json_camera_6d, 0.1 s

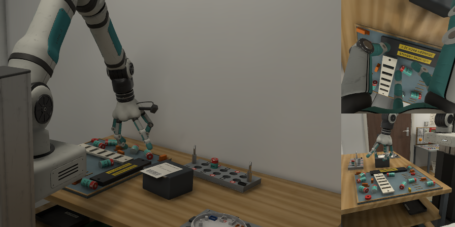R -126 90 1699, 14 92 37, -96 21 -17, 62, tips 0 -39 147, 112 -37 129, 23 32 147, -23 31 147, -110 -36 132. Base. Camera 644, 4 -97 -26
{"arm": {"position": [-0.126, 0.090, 1.699], "rotation": [0.231, 0.336, -0.913, -0.963, 0.214, -0.165], "gripper": 0.062, "thumb": [0.000, -0.039, 0.147], "index": [0.112, -0.037, 0.129], "middle": [0.023, 0.032, 0.147], "ring": [-0.023, 0.031, 0.147], "little": [-0.110, -0.036, 0.132]}, "base": [0.000, 0.000, 0.000]}

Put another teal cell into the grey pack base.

{"arm": {"position": [-0.170, 0.090, 1.714], "rotation": [0.429, 0.316, -0.846, -0.873, 0.387, -0.298], "gripper": 0.062, "thumb": [0.000, -0.039, 0.147], "index": [0.112, -0.036, 0.129], "middle": [0.023, 0.031, 0.147], "ring": [-0.023, 0.031, 0.147], "little": [-0.112, -0.037, 0.130]}, "base": [0.000, 0.000, 0.000]}
